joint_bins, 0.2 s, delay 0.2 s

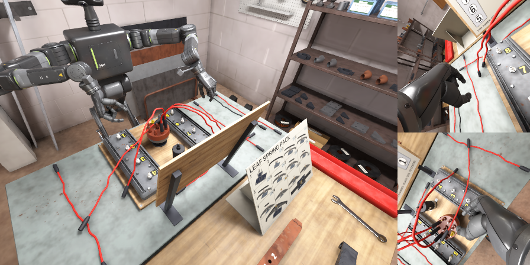R joints 99 51 -89 112 80 -71 157, 505 -129 240, 33 76 -56, 26 -65 -72, 18, tips 15 24 124, 15 71 126, 6 44 75, -10 40 66, -22 40 59. L joints 104 44 -102 87 64 -73 55, 600 290 212, -3 17 -99, -98 -18 0, 17, tips 16 -25 124, 15 -69 125, 6 -44 74, -10 -41 65, -21 -40 59. Torso joints 324. Base. Camera 1202 -326 764, -53 50 -68, 66 75 5

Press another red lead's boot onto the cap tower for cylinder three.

121 129 132 118 148 129 133 49 128 128 128 128 128 128 128 128 128 128 128 128 128 128 128 128 128 128 128 128 128 128 44 128 128 128 128 128 128 128 128 128 128 128 128 128 128 128 128 128 128 128
